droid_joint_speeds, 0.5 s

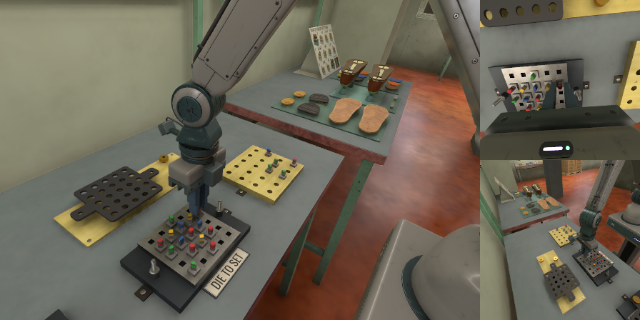R joints 1 34 13 117 -14 30 16, 500 71 61, 0 0 -100, 10 -100 0, 15. Torso joints 544. Base. Camera 208 360 448, 48 -69 -55, -78 -62 9

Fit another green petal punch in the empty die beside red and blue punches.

[0.40, -0.13, 0.04, 0.05, 0.04, 0.08, -0.40, 0.80, 0.000, 0.000, 0.000, 0.000]
